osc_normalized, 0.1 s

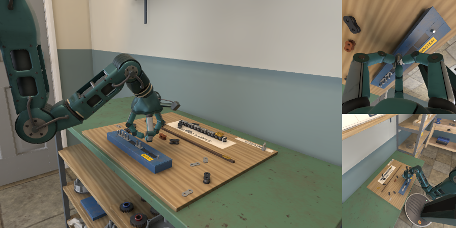R 375 -65 67, 1 1 -100, -99 -14 -1, 18, tips 0 -19 137, 15 8 136, -15 8 136. Base. Camera -4 -648 368, 60 74 -30, 78 -62 3

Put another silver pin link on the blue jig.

[-0.029, -0.038, -0.006, 0.000, 0.001, -0.028, 0.95, 0.000, 0.000, 0.000, 0.000, 0.000, 0.000, 0.000, 0.000, 0.000, 0.000, 0.000, 0.000]
